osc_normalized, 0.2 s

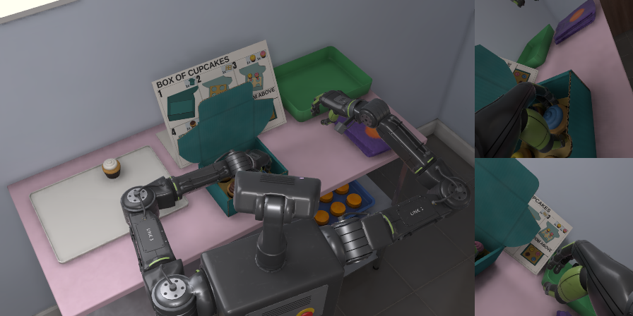R 503 -385 207, 40 13 -91, 87 27 42, 22, tips 15 28 125, 24 65 125, 6 65 126, -10 40 66, -21 39 59. L 478 -177 44, 14 -6 -99, -61 78 -13, 50, tips 14 -13 124, 24 -78 126, 6 -77 126, -10 -41 61, -22 -39 56. Base. Camera -599 313 1422, 63 -24 -74, -37 -93 -1

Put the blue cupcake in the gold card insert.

[0.000, 0.000, 0.000, 0.000, 0.000, 0.000, 0.53, 0.000, 0.000, 0.000, 0.000, 0.000, 0.000, 0.000, 0.000, 0.000, 0.000, 0.000, 0.000, 0.000, 0.000, 0.000, 0.000, 0.000, 0.000, 0.000, 0.000, 0.000, 0.28, 0.000, 0.000, 0.000, -0.005, 0.012, 0.000, 0.001, 0.007, 0.002, 0.000, 0.000, 0.000, 0.000, 0.000, 0.000, 0.000, 0.000, 0.000]
